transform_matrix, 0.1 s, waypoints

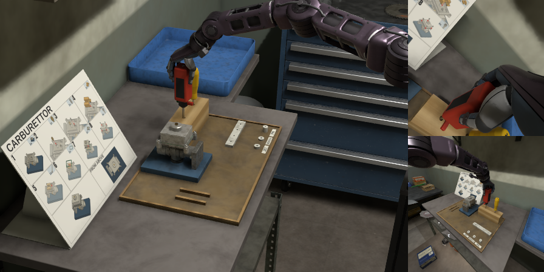R -72 -788 1111, -4 0 -100, 7 -100 -1, 35, tips 14 14 104, 18 63 105, 2 62 105, -11 62 102, -23 58 92. Base. Camera 1508 -36 2002, -78 -34 -53, -40 92 1
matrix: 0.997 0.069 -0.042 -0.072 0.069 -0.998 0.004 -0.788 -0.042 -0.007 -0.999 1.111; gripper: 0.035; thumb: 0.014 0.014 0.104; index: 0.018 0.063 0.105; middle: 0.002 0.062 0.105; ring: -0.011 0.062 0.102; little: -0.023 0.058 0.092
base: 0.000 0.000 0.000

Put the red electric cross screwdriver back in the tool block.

matrix: 0.997 0.069 -0.043 -0.072 0.069 -0.998 0.004 -0.788 -0.043 -0.007 -0.999 1.096; gripper: 0.019; thumb: 0.017 0.057 0.085; index: 0.017 0.038 0.098; middle: 0.003 0.048 0.100; ring: -0.011 0.057 0.101
